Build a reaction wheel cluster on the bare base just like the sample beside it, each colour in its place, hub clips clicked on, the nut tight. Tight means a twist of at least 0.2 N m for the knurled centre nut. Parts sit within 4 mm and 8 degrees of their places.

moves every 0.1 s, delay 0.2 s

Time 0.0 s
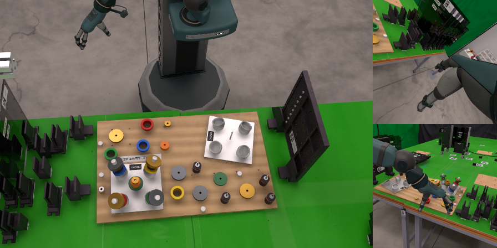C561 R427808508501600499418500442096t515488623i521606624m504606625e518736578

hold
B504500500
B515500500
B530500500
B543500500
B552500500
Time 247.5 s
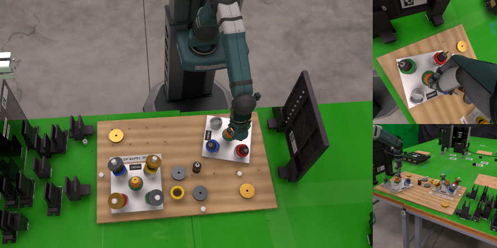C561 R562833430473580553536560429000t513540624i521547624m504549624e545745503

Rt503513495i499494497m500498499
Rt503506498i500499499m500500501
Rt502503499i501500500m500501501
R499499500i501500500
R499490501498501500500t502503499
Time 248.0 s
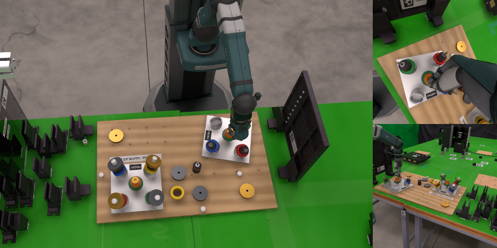C561 R562833430473580553536560429000t513541624i520548625m504550624e545745503

R498481501496502499500i500499500
R495480502491503498500
R492484502486505496500
R491488502484507495500
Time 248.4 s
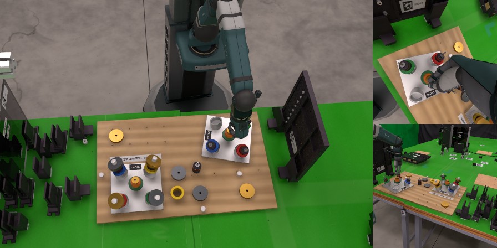C561 R562830430474581552536558427000t513540624i522549625m504551625e545743506

R491491502484508495500
R491494502484508495500m500499500
R491495503484508495500
R492495503485509494500
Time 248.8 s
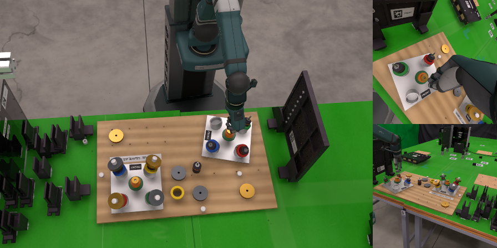C561 R559824430483593534530537412000t514541624i522549625m504551625e541738520

R492495502486509494500
R491496502487508494500
R492497502489507495500
R495498501492505496500
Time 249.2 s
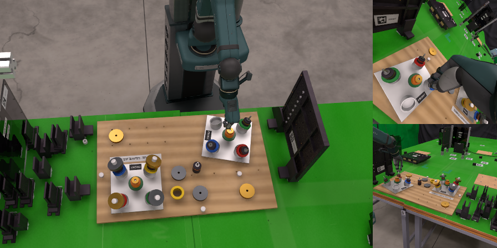C561 R556822431493599513520514403000t514540624i522549625m504550625e538736534

R496499500495504497500t502504499
hold
hold
R500500500
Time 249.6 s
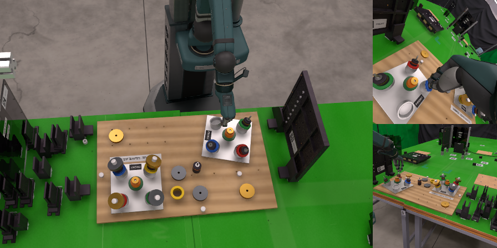C561 R554821431500600500512500401000t514541624i522549625m504550625e537735540

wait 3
Ri500501500
Rt501498501i501508502m500499499
Rt501481503i501524504m501490484
Rt500468503i496543501m502488465
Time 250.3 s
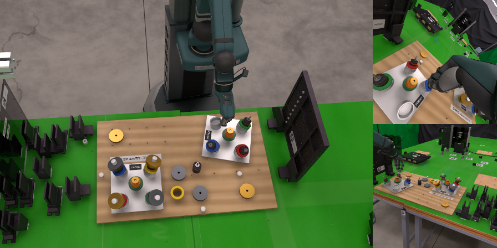C561 R554821431500600500512500401000t514541624i522550625m504550625e537735541

Rt501460500i494546497m502494456
Rt501464497i495529496m501503466
Rt501474496i496517496
Rm500503495
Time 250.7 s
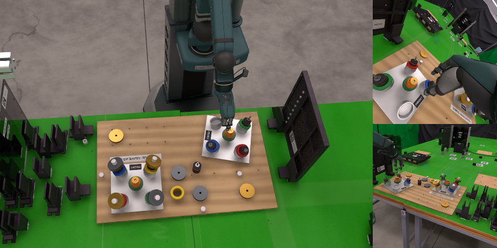C561 R554821431500600500512500401035t514513627i520589628m506538592e537735541

Rm500501498
hold
hold
R487500499499503500500t499512501i499488501
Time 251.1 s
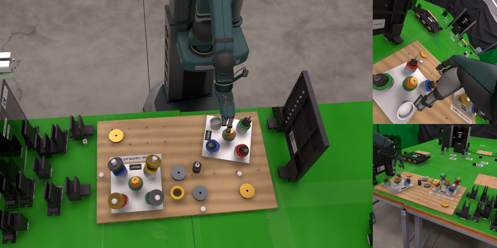C561 R554821431500600500512500401071t516488623i516605624m506543575e537735541

R473500498499507500500t499517502i499483502
R460499498500510500500t500515501i500484501
R451499497500513500500t500512500i500487500
R445499496500514500500t500511500i500489500
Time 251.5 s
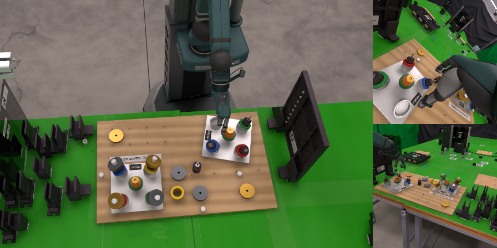C561 R548821430500600499507499400057t515497624i515595625m506543574e537735541

R442499496500514501500t500512500i500488500
R440499496500514501500t500512500i500488500
R440500496501514501500t500510500i500489500
R440500496501513501500t500509500i500495500
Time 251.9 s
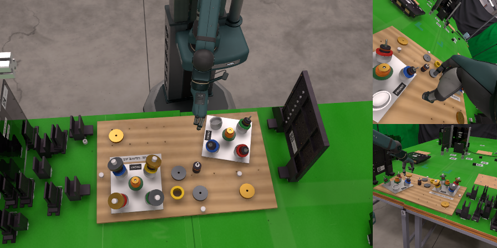C561 R527820430501600499487499401035t515512625i515580626m506543574e537735541

R440501496500512501500t500498500
R440501496500511502500t501505498i501491498m500500499
R439501495501510502500t500504500i500498500m500500501
R440502495502509502500t501509499i501493499m500500499
